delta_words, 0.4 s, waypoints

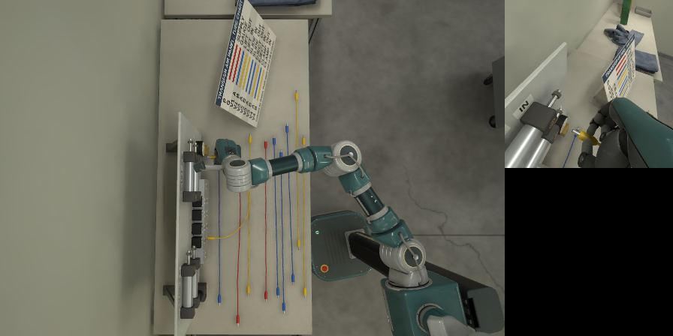R -123 1009 109, -37 91 -18, 2 20 98, 0, tips 18 35 107, 19 56 109, 7 45 63, -10 42 57, -20 38 54. Camera 1320, 0 100 7, 100 0 0

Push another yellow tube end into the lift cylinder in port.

R left 24 up 1 near 1 ccw 2 tipright 3 open 1t503522485i505478483m500500500r500500499l501500501
